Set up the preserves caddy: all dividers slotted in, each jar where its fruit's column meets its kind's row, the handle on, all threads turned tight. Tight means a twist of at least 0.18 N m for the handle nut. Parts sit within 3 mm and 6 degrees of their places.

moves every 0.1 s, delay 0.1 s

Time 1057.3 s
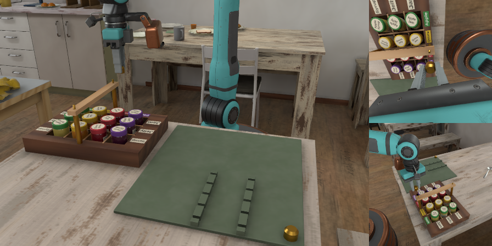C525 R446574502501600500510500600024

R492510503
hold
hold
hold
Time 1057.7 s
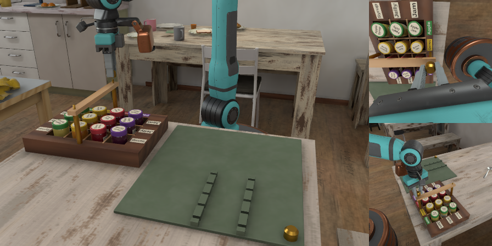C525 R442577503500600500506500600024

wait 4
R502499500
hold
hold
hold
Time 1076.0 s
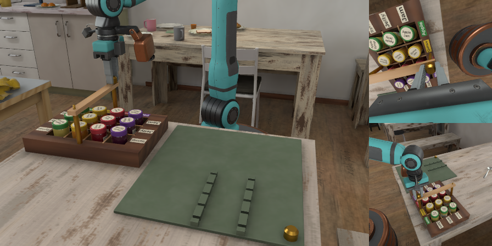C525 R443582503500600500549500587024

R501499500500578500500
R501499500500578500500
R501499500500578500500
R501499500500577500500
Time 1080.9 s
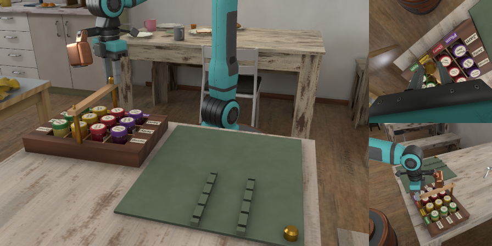C525 R443582503500600500586500450034

R500499500500423500500
R501498501500423500500
R501498501500423500500
R501499501500422500500
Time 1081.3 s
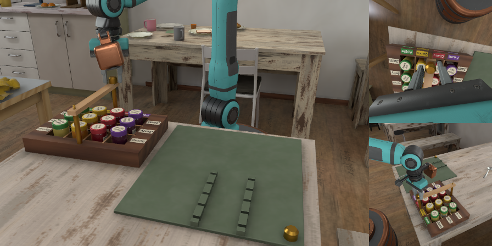C525 R443582503499600500596501530034

R501499501500422500500
R501499500500422500500
R501499500500423500500
R500499500501423500500
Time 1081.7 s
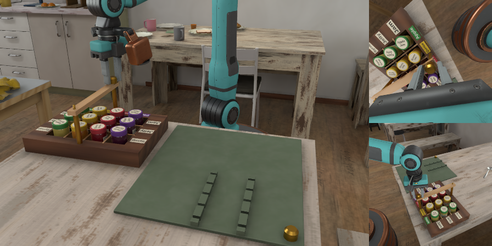C525 R443582503499600499542501591034

R500499501501423500500
R500499501501426500500
R501499501500445500500
hold
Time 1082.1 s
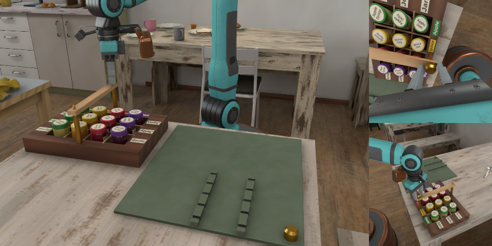C525 R443582503500600500463500593034

R501499500500487500500
R501498500500496500493
hold
hold
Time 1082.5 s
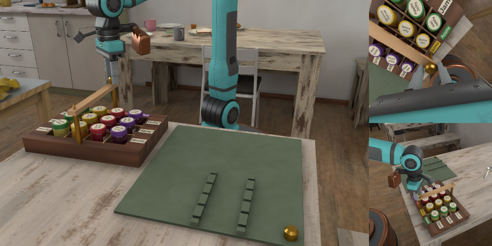C525 R443582503500600500446500584027

R501499501500500500493
hold
hold
R501499501500504500500
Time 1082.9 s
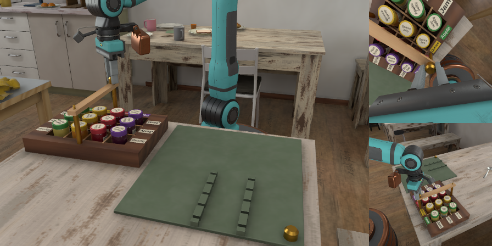C525 R443582503500600500446500584025

R501499501500521500493
R501499501500541500504
R501499501500557500500
R501499501500564500500
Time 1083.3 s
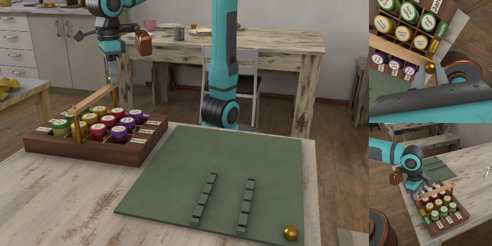C525 R443582503500600500476500597025

R501499501500567500500
R501499500500568500500
R501499500500568500500
R501499500500568500500
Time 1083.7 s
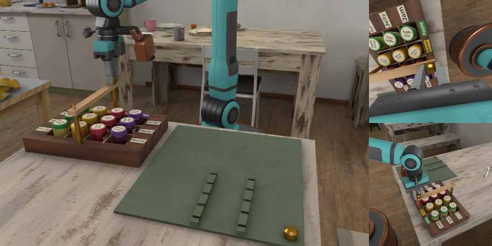C525 R443582503500600500546500589025

R501499500500568500500
R501499500500569500500
R501499500500569500500
R501499500500569500500
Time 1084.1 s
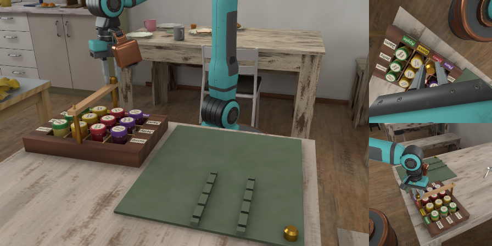C525 R443582503500600500594500535025

R501499500500568500500
R501499500500568500500
R501499500499568500500
R501499500499565500500
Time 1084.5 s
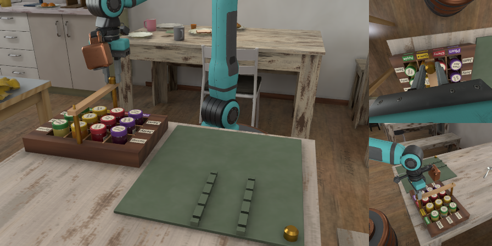C525 R443582503500600500593500463025

R500499500499548500500
R500499500499528500500
hold
hold
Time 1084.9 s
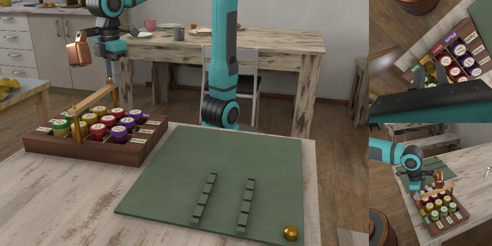C525 R443582503500600500570500428025

hold
hold
R500499500499523500500
R500499500499545500500
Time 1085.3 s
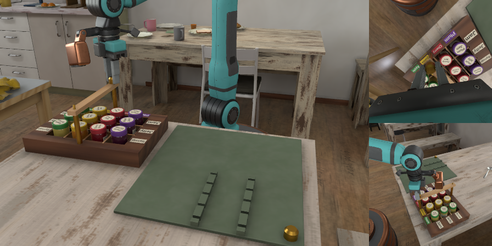C525 R443582503500600500567500425025

R500499500499565500500
R500499500499569500500
R500499500499553500500
R501499501500532500500
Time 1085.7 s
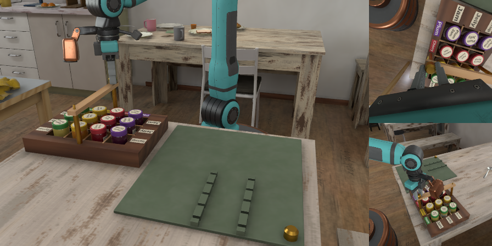C525 R443582503500600500507500400025

hold
hold
hold
hold
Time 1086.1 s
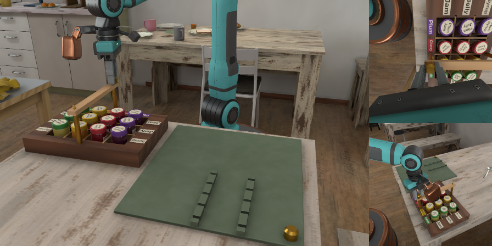C525 R443582503500600500496500400024

R501499500500502500516
hold
R501499500500501500500
hold
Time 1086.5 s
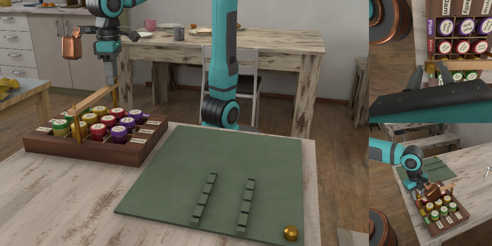C525 R443582503500600500494500400040

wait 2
R501492501
R501485500
R504476497500498500500
R509473490500496500503
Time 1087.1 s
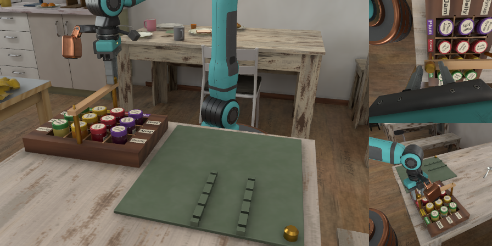C525 R443580503500600500494500400040

R520475476500490500500
R530481463500485500500
R539489452500480500500
R544494446500478500500
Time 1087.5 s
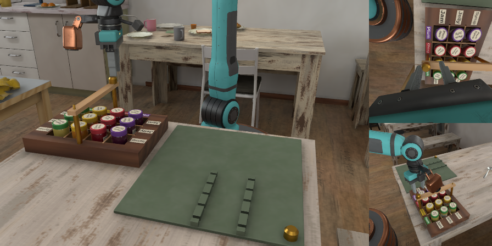C525 R449573495500600500505500400043

R546497443500476500500
R547498442499476500500
R547499441499476500500
R548499441499476500500
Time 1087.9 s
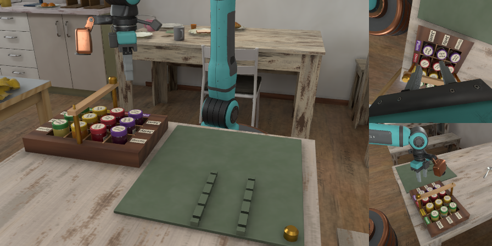C525 R462572478499600500530501405043

R547499441499476499500
R547499441500476499500
R547499441500476499500
R547499441499476500500
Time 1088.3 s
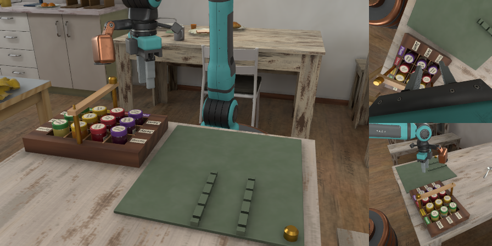C525 R475572462499600500550501414043

R548499441499476500500
R547499441499476500500
R547499441500476499500
R547499441500476499500
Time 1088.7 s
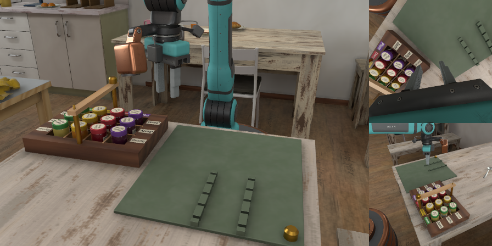C525 R492572441499600500573501432043

R547499441500476499500
R547499441499475499500
R546499441499475499500
R546499442499476499500
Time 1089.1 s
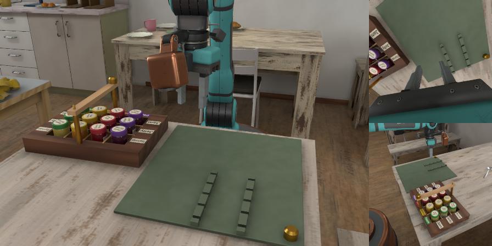C525 R506572423499600500588501453043

R546500442499476500500
R546500442499476500500
R546499442500476500500
R546500442500476499500
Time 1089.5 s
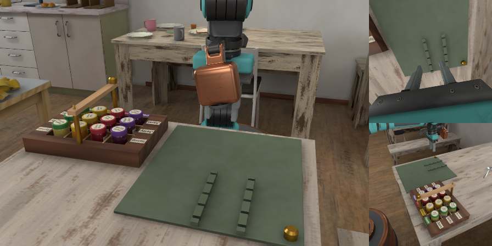C525 R521572405499600500598501478043

R546503443500476499500
R545509443500477499500
R543520446499478500500
R539531450499480500500
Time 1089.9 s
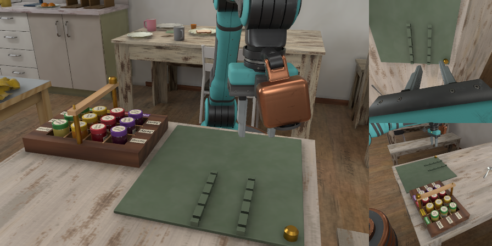C525 R535573387500600500600500504043

R533544459499483500500
R526554468500486499500
R518560478500491499500
R510560487500494499500
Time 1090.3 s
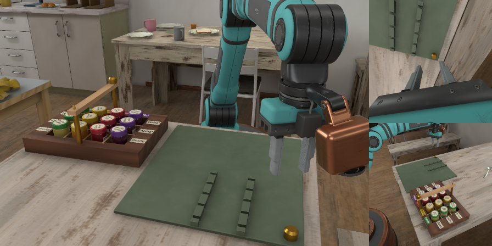C525 R546587373500600500598500522043

R505550494
R502536499
R501521501
R500510501
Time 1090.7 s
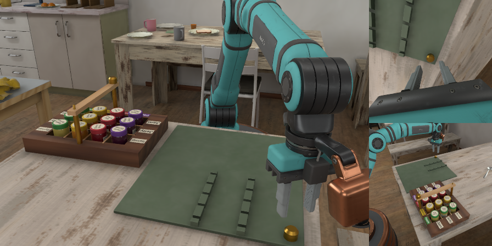C525 R547603371500600500597500526043

hold
R499501501
hold
hold
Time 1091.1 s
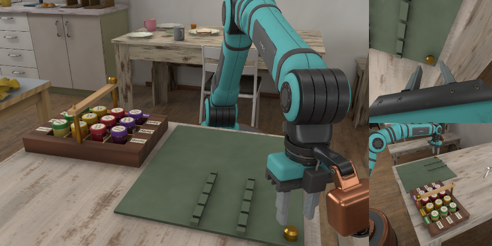C525 R548605371500600500597500526043

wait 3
R499497502
hold
hold
R499502502
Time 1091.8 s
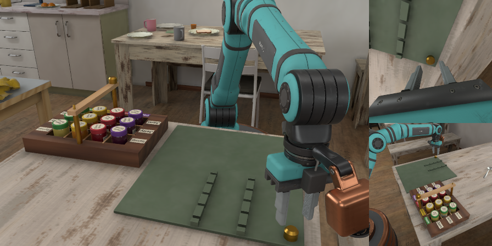C525 R547605371500600500597500526043

R500508503
R500517503
R500524503
R500524502
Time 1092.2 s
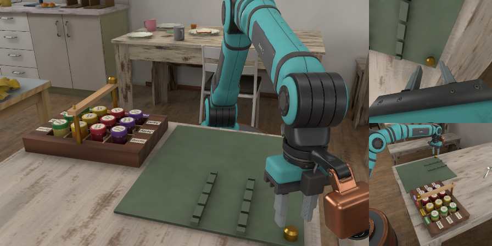C525 R547608372500600500597500525043

R500520502
R500511501
hold
hold
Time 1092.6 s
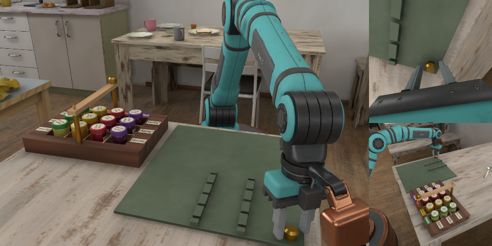C525 R547615372500600500597500525043

R500499501500500500460
R499498501500500500460
R499498501500500500472
hold
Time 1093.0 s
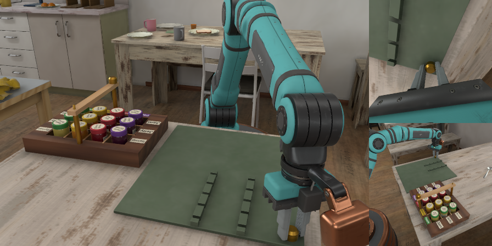C525 R547615372500600500597500526024

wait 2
R500491502
R500482502
R499465502
R497451503499499500500
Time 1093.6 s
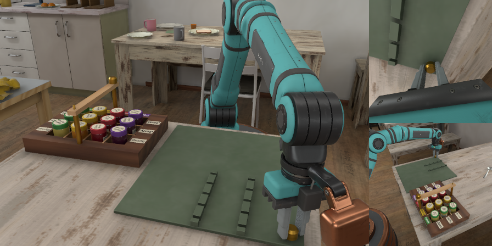C525 R547612372500600500597500525024

R493438505499497500500
R489431509500495500500
R482428514500493500500
R474431519500490500500
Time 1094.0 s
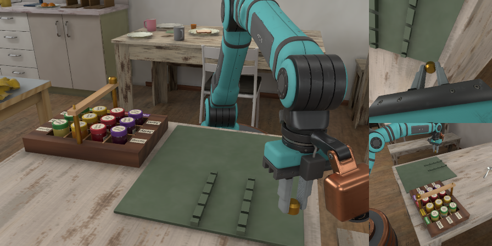C525 R545595373500600500596500529024

R464438525500486500500
R456448531500483500500
R448462536500479501500
R443475540500477501500
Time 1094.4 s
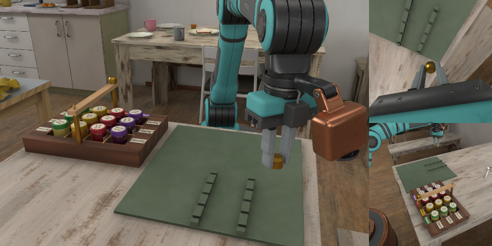C525 R534576380500600500591500542024

R440486542500476501500
R438492543501475500500
R437496543501475500500
R437497543500475500500
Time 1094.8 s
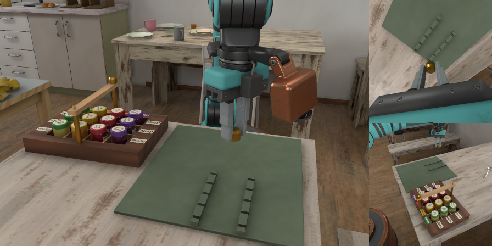C525 R516572393500600500576500565024

R437498544500475500500
R437498544500475500500
R436498544500474500500
R436499544500474501500
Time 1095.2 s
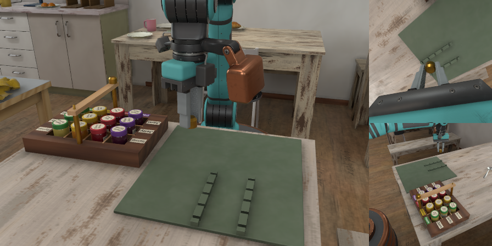C525 R496572406500600500556500583024

R437498544500474501500
R437498544500475501500
R437498544501475500500
R437498543501475500500
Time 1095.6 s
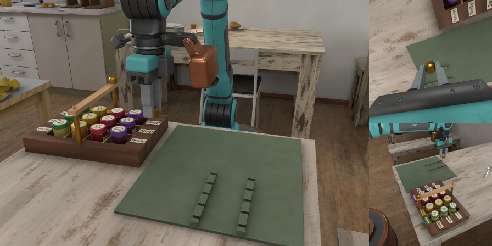C525 R477572419500600499531501595024

R437499543501475500500
R437498543500475501500
R437499543500475501500
R438499543500475501500
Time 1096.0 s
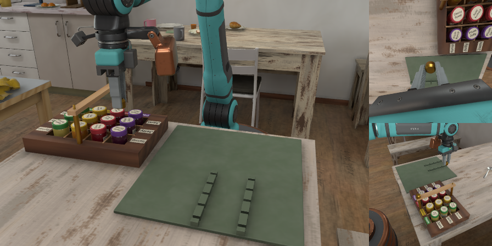C525 R457572431500600500504500600024

R438500543500475501500
R440501542500475501500
R447504537500478501500
R457507531501482500500
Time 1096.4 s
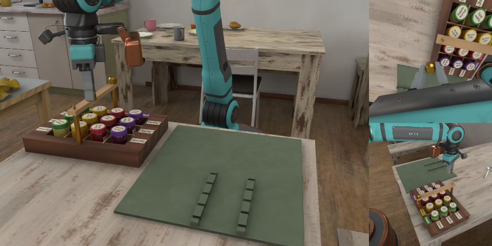C525 R437572444500600499477501597024

R472510520501489500500
R485512511501494500500
hold
R499504502500499501500
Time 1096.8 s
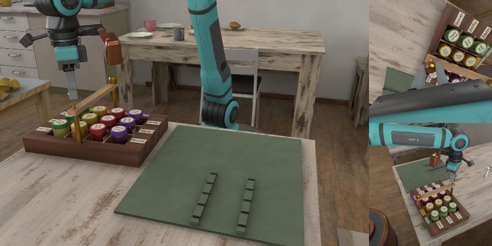C525 R428576450500600500465500594024

hold
hold
hold
hold
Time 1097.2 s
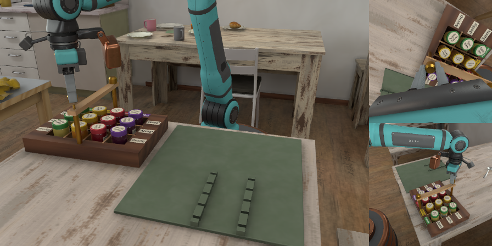C525 R428577451500600500465500594024

hold
R502499500
hold
hold
R502499500
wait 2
R501499500
R501500500
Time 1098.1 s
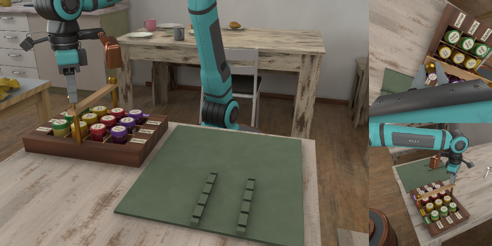C525 R428577450500600500465500594024

hold
R501500500
hold
hold
R501500500
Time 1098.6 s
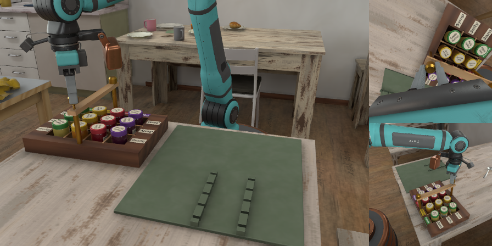C525 R428577450500600500465500594024

R501502500
R501504500
R500505501
R500507501
R500508501
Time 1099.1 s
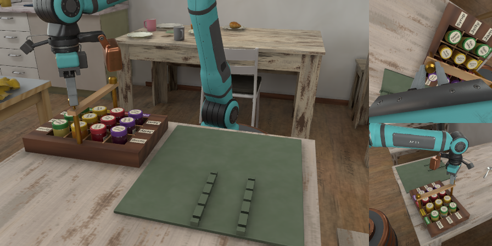C525 R428579450500600500465500594024

hold
hold
hold
R501500501500522500504
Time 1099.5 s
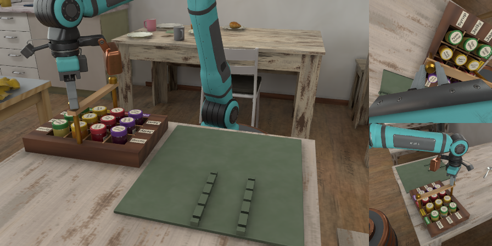C525 R428581450500600500465500594024

R501500501500544500500
R501500501500562500500
R501500501500570500500
R501500501500572500500
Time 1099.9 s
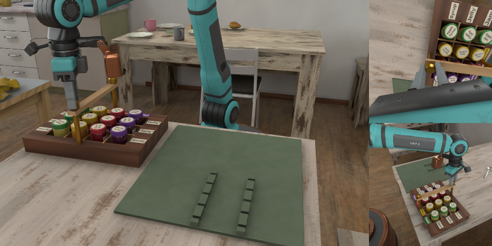C525 R428581450500600500507500600024

R501500501500573500500
R501500501500573500500
R501500500500573500500
R501500500500574500500
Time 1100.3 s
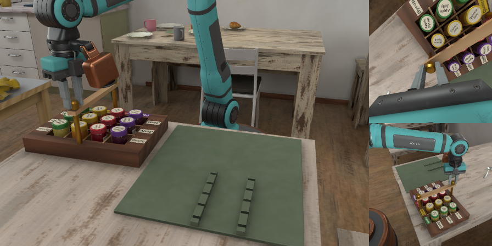C525 R428581450500600500575500567024

R501500500500574500500
R501500500500574500500
R501500501500573500500
R501500501500573500500
